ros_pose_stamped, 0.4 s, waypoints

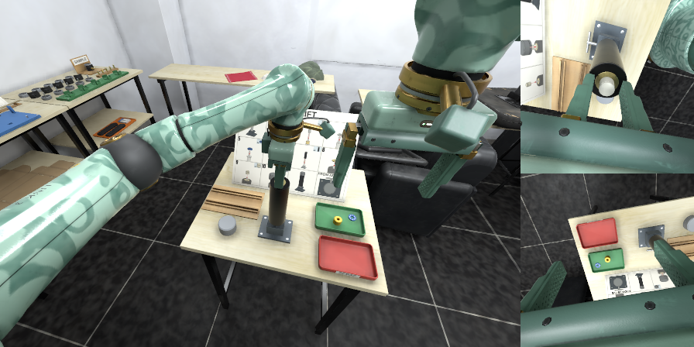R 393 -124 1149, 0 0 -100, 0 100 0, 110. L 527 26 1009, 0 1 -100, -100 5 0, 33. Base. Head 9 43. Camera 155 14 1362, 73 12 -68, 16 -99 0
right_pose: {position: {x: 0.3928, y: -0.1239, z: 1.1492}, orientation: {x: 0.000, y: -1.000, z: 0.000, w: 0.001}}
right_gripper: {position: 0.1100}
left_pose: {position: {x: 0.5268, y: 0.0264, z: 1.0092}, orientation: {x: -0.688, y: 0.725, z: 0.004, w: 0.002}}
left_gripper: {position: 0.0325}
base: {forward: 0.0000, left: 0.0000, turn_left: 0.000}
head: {pan: 0.166, tilt: 0.744}

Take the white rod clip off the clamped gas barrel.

right_pose: {position: {x: 0.3928, y: -0.1237, z: 1.1491}, orientation: {x: 0.000, y: -1.000, z: 0.000, w: 0.000}}
left_pose: {position: {x: 0.5270, y: 0.0260, z: 1.0094}, orientation: {x: -0.688, y: 0.725, z: 0.004, w: 0.002}}
left_gripper: {position: 0.0000}
base: {forward: 0.0001, left: 0.0000, turn_left: 0.000}
